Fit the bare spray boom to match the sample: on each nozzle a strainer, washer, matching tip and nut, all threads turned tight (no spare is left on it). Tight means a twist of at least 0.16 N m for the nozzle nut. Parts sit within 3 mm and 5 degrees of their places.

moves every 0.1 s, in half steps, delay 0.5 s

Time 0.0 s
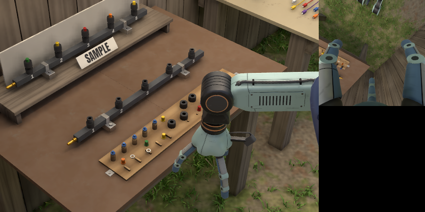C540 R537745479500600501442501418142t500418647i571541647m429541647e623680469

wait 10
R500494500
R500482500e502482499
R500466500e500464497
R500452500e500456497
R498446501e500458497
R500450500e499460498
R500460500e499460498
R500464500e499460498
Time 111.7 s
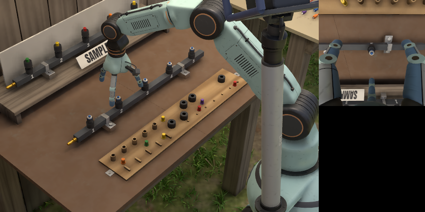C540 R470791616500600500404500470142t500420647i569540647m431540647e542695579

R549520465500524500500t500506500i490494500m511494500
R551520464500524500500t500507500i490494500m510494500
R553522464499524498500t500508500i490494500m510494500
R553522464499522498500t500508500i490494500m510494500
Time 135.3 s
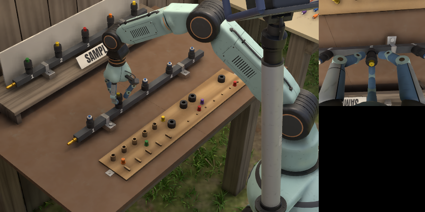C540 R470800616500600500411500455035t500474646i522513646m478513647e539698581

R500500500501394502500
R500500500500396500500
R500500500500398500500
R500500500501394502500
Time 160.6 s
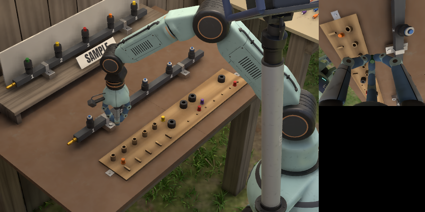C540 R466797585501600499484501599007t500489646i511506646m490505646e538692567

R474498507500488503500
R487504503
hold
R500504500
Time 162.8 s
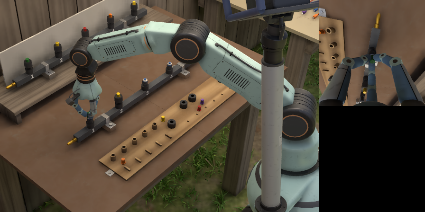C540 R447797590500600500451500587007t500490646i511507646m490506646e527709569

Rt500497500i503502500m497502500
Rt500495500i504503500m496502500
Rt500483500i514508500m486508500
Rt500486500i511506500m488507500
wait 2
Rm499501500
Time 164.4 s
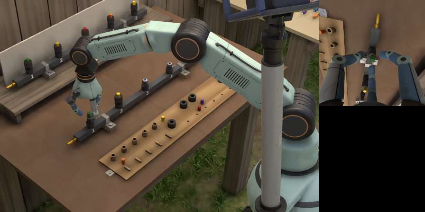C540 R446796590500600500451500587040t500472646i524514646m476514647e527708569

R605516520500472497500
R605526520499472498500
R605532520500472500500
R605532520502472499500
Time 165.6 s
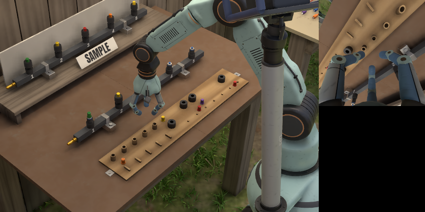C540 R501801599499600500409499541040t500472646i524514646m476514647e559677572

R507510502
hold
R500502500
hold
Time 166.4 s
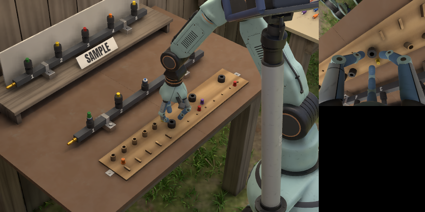C540 R518809602500600500402500522040t500472646i524514646m476514647e562676574

R500534500
R500528500
R500518500
R500508500
hold
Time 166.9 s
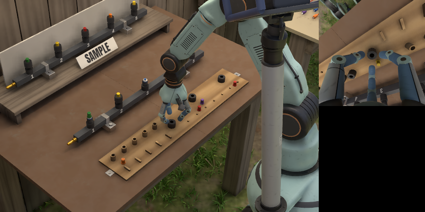C540 R518812602500600500402500522040t500472646i524514646m476514647e559678576

R500500500
hold
Rt500504500i497498500m504497500
hold
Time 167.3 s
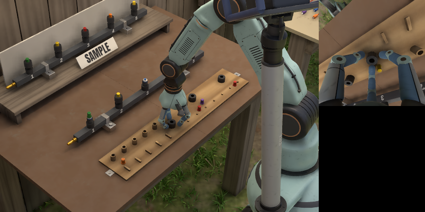C540 R518817602500600500402500522040t500472646i524514646m476514647e557681577

Rt500504500m504497500
Rt500504500i497498500m504498500
Rt500504500i497498500m504498500
Rt500504500m504498500
Rt500505500i497498500m505497500
Rt500504498i495497498m506497497
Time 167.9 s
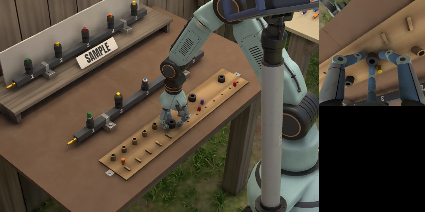C540 R518817602500600500402500522033t500476646i522513646m479512647e557681577

Rt500512494i485491492m516491491
Rt500519489i476486485m524486483
Rt500520489i474485484m525485483
R500498500t500519490i475486485
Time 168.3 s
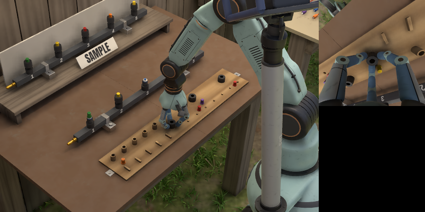C540 R518817602500600500402500522027t500480647i520512646m482510647e557681577

R500494500
R500488500i476486485m524486484
R497482500500496500500
R487476498500484500500
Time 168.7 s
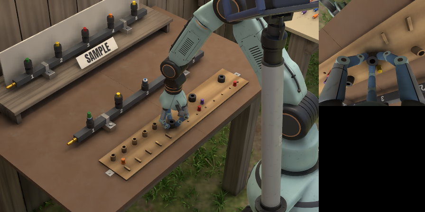C540 R518817602500600500402500522023t500481645i518511645m484509646e557681577

R473472494500472500500
R451466490500466500500
R431462488500464500500
R424464487500466500500
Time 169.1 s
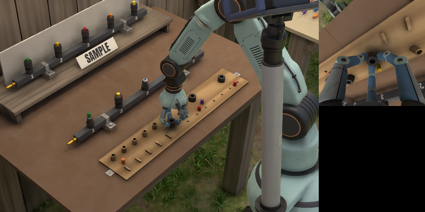C540 R518815602500600500402500522023t500481646i518511645m484509646e558680577

R420466485498464501500
R419468486498464501500
R417470485500464500500
R420472485500466500500
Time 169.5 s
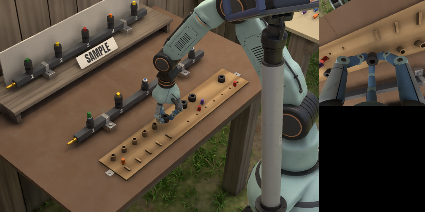C540 R508808600500600501400500498023t500481646i518511645m484509646e557679574

R417470485500466500500
R417470485498464501500
R419472486498464501500
R420472485501464502500
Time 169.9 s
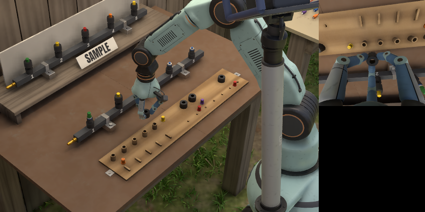C540 R490801598500600500404500471023t500481646i518511645m484509646e552682572

R420472485501466502500
R420474485498466501500
R424478487498464501500
R434484489501466502500
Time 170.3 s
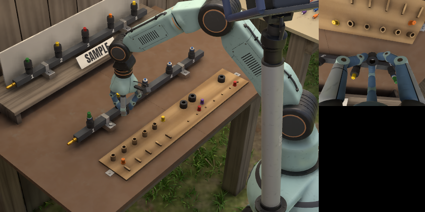C540 R472794595501600500415500447023t500481646i518511645m484509646e543688570

R448490490501470502500i477485485m525487484
R465496493
R480502499498494501500
R492504499
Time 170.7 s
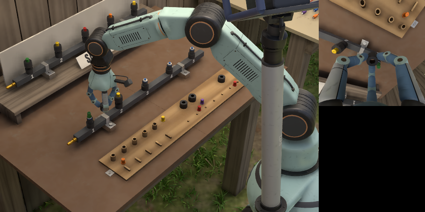C540 R455788592501600499432500426023t500481646i518511645m484509646e534698569

R497506500
hold
hold
hold
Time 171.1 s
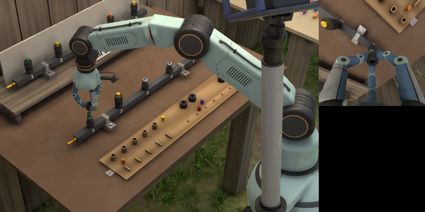C540 R447787590500600500443500418023t500481646i518510645m484510646e529704568

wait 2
R501510502
R500522503
R500534503
R498540501
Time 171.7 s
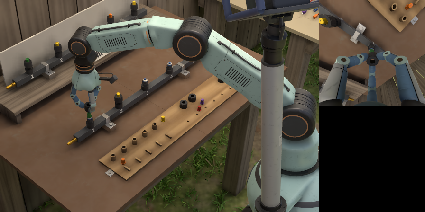C540 R446788590500600499443500418023t500481646i518510645m484510646e528706568

R500534500
R500526500
R500518500
R500516500
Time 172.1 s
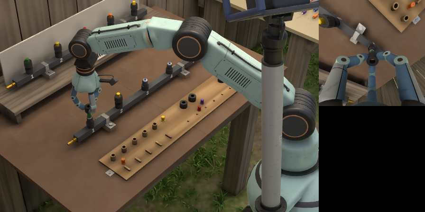C540 R446792591500600499443500418023t500481646i518510645m484510646e528707569

hold
hold
hold
R503502500500542500500
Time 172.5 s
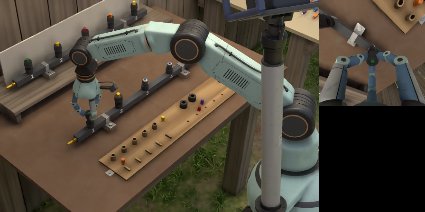C540 R446798591500600499443500418023t500481646i518510645m484510646e526709569

R503502500500586500500
R503502500502602499500
R502502499500602500500
R502502499500602500500
R502502499499602498500i475486485m524485484
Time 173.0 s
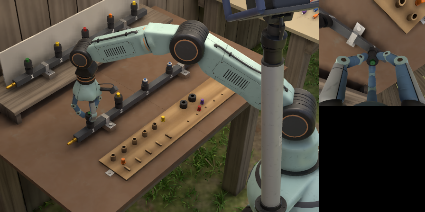C540 R446799591500600500443500418023t500481645i518510645m484510646e526710569

R502502499499604498500
R502502499500602500500
R500502497500600500500
R500502497500602500500
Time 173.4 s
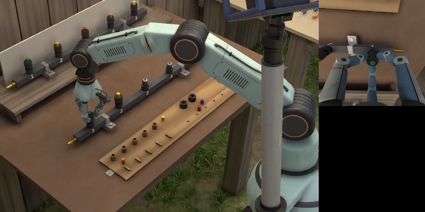C540 R447799591499600500402500481023t500482645i519510645m484510646e527709569

R500502497500602500500
R500502497500604500500
R499502498500604500500
R499502498500602500500
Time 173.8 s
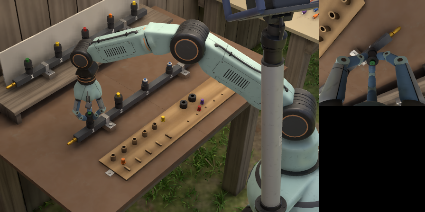C540 R447799590500600500416500554023t500482645i518511645m484510646e527709569

R499502498498600501500
R499502498498604501500
R499502498499604498500
R497502500499604498500
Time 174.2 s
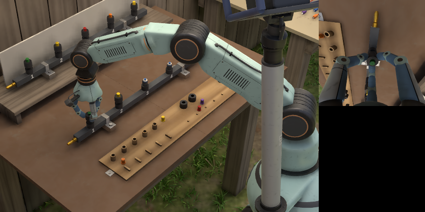C540 R447799590500600500477500597023t500482645i518511645m484510646e526709569

R497502500500600500500
R497502500500602500500
R497502500500602500500
R497502500500596500500
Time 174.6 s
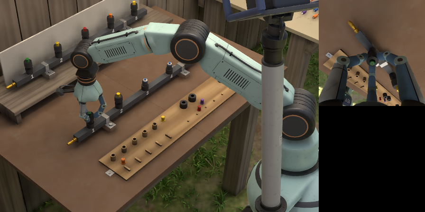C540 R447800590500600500551500586023t500481645i518511645m484510646e526709569

R498502501500560500500
R498502501500522500500
hold
hold
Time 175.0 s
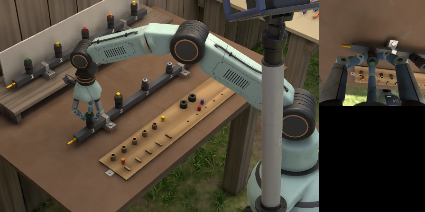C540 R446800590500600500596500528023t500481645i518511645m484510646e526709569

R500502500500496500500t500514493i481489489m519489489
R500502500500494500500t500505498i493496497m507496497
R498502501500492500500t500499500i501500500m499501500
R498502501500482500500t500497500i503501500m498502500
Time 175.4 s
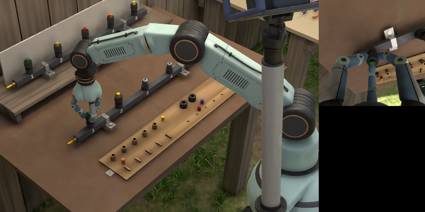C540 R446800590500600500600500492023t500481645i518511645m484510646e526710569

R500502500500448500500t500497500i503501500m498502500
R500502500500414500500
R501500502500398500500
R501500502501396502500i499499500
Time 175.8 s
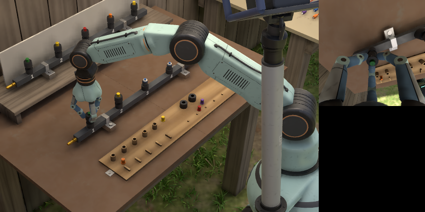C540 R446800590500600500600500494024t500481646i519511645m483510646e526710569

R501500502501394502500t500499500m498501500
R500498500500392500500t500498500i500500501
R500498500500394500500m498501500
R498500501500396500500t500498501i501501501
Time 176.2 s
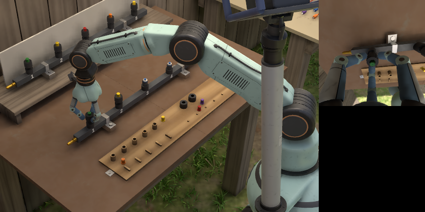C540 R446800590500600500592500538030t500478646i521512646m481512646e526710569

R500500500500394500500m499500500
R500500500500396500500i501500500
R500500500500394500500t500499500i501500500
R500500500500396500500
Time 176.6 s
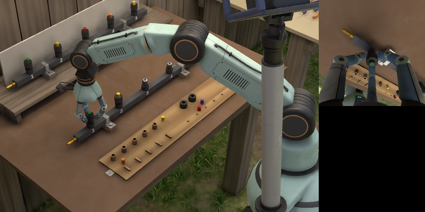C540 R447800590500600500547500588031t500477646i521512646m480512646e526709569

R500500500500396500500
R500500500500394500500
R500500500500396500500
R500500500500396500500
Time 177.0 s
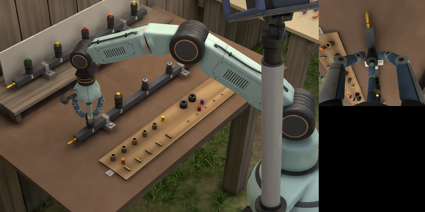C540 R447800590500600500461500592034t500475647i522513647m478513646e526710569

R500500500500394500500
R500500500500396500500
R500500500500396500500
R500500500500394500500
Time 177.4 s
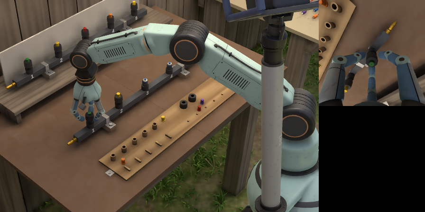C540 R447800590500600500408500538035t500474647i522513647m478513646e526710569

R500500500500394500500
R500500500500396500500
R500500500500394500500
R500502500501394502500
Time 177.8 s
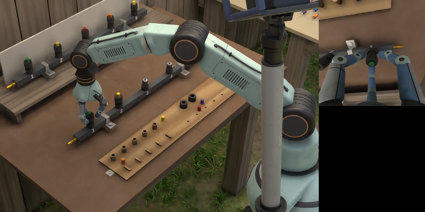C540 R447800590500600500407500462035t500474647i522513647m478513646e526710569

R500502500501394502500
R500500500500396500500
R500498500500396500500
R500500500500394500500
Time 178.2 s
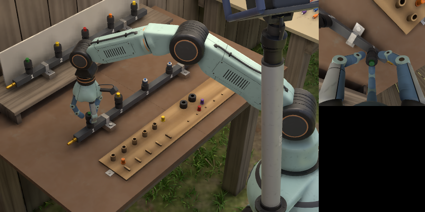C540 R446800590500600500462500408035t500474647i522513647m478513646e526710569

R500500500500394500500
R500500500500404500500
R500500500500440500500
hold
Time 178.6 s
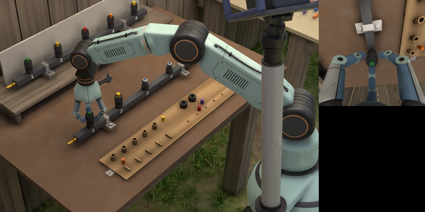C540 R447800590500600500529500404035t500474647i523513647m478513646e526710569

R500500500500496500500
hold
hold
R500500500500502500500t500505500i495498500m504498500
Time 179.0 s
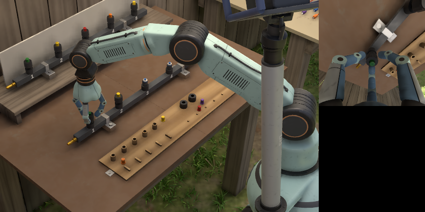C540 R446800590500600500590500456035t500474647i523513647m478513646e526710569

R500500500500504500500
R500500500500506500500t500505500i495498500
R500500500500508500500t500505500i495497500m504498500
R500500500500510500500t500501500i500499500m504498500
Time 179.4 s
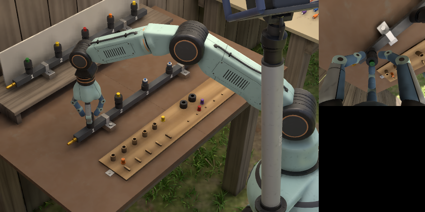C540 R446800590500600500592500460035t500474647i522513647m478513646e526710569

R500500500500516500500t500504498i494497497m504497498
R500502500500548500500t500512494i484491491m514491492
R500502500500584500500t500516492i479489488m518489489
R500500500500600500500t500515493
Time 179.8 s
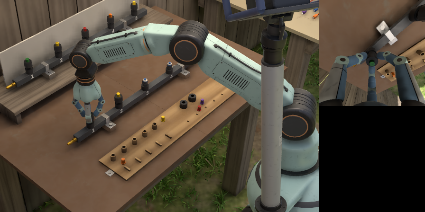C540 R446800590500600500590500456027t500479647i519511647m482511647e526710569

R500500500500604500500t500515493i479489489m518489490
R500500500500606500500t500517492i477488487m520487488
R500500500500604500500t500519490i475487484m522486485
R500500500500606500500t500520489i474486483m524485484
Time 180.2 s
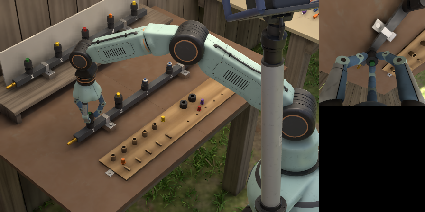C540 R446800590500600500569500427023t500480646i518510646m484510646e526710569

R500498500500606500500
R500498500500604500500t500520490
R500498500499604498500
R500498500499606498500
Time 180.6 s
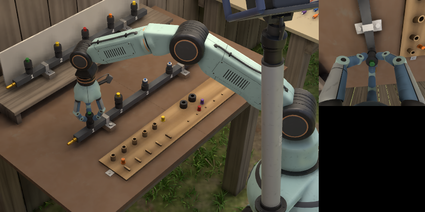C540 R446800590500600500508500400023t500480646i517509646m484510646e526710569

R500500500500604500500
R500500500500604500500
R500498500500604500500
R500498500500606500500
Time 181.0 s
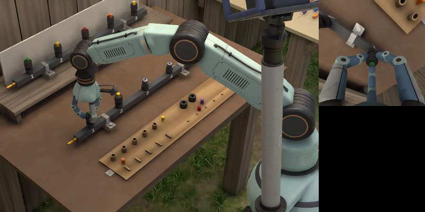C540 R446800590500600500435500424023t500481646i517509646m484510646e526710569

R500498500500604500500
R500498500500604500500
R500500500500604500500i474487484
R500500500500606500500
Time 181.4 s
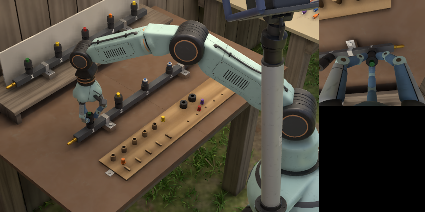C540 R447800590500600500400500492023t500481646i517509646m484510646e526710569

R500498500500604500500
R500498500500604500500
R500500500500606500500
R500498500500606500500
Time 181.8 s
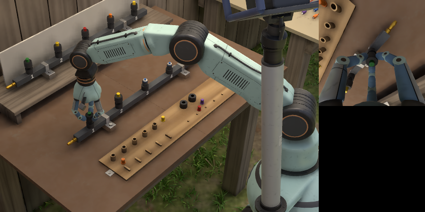C540 R447800590500600500423500564023t500481646i517509646m484510646e526710569

R500498500500604500500
R500500500500604500500
R500498500500606500500
R500498500500606500500
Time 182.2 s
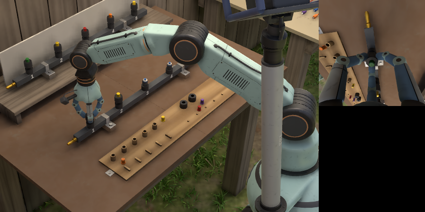C540 R447800590500600500500500600023t500481646i517510646m484510646e526710569

R500500500500604500500
R500500500500602500500
R500498500500598500500
R500498500500564500500
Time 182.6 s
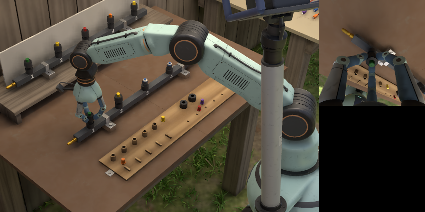C540 R447800590500600500570500571023t500481646i517510646m484510646e526710569

R500498500500524500500
Rt500517492i477489487m521486487
Rt500514494i481491490m516489490
hold
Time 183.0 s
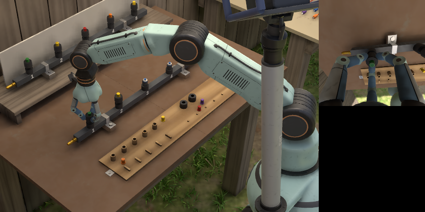C540 R447800590500600500600500503023t500481646i517510646m484510646e526710569

hold
R500500500500498500500t500507497i490495496m509494496
R500500500500496500500t500500499i500499500m501500500
R500500500500492500500t500498500i502501500m499501500
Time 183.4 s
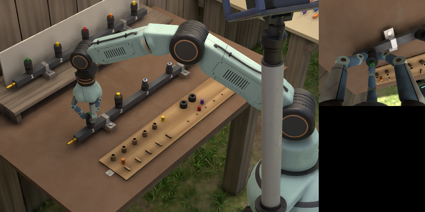C540 R447800590500600500600500493023t500480646i517510646m483510646e526710569

R500500500500484500500t500496500i503502500m497502500
R500500500500450500500
R500500500500416500500i502501500
R500500500500398500500t500499500i502501500m498501500
R500500500500394500500t500499500
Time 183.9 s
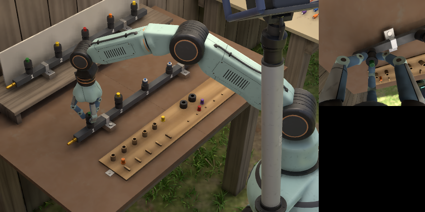C540 R447800590500600500600500494025t500480646i517510647m482510646e526710569

R500500500500394500500t500499500
R500500500500394500500t500499500i501500500m499501500
R500500500500396500500
R500500500500394500500
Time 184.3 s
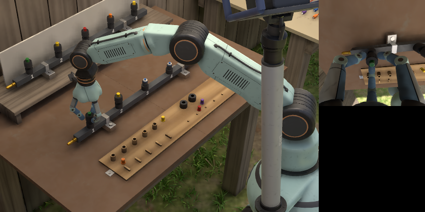C540 R447800590500600500592500539032t500476646i520512647m480512646e526710569

R500500500498396501500
R500500500498394501500
R500500500501394502500
R500500500501394502500
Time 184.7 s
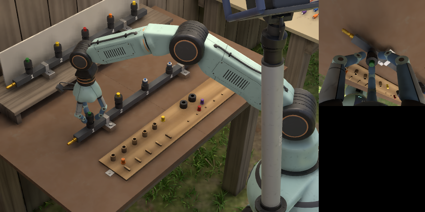C540 R446800590500600500538500593034t500475646i522513647m478513646e526710569

R500500500500396500500
R500500500500396500500
R500500500500396500500
R500500500500396500500
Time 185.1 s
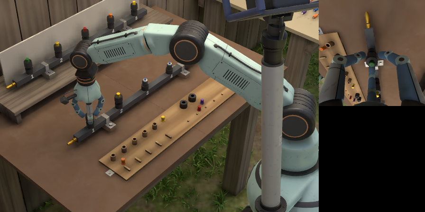C540 R447800590500600500461500592035t500475646i522513647m478513646e526710569

R500500500500396500500
R500500500500396500500
R500500500501396502500
R500500500501396502500
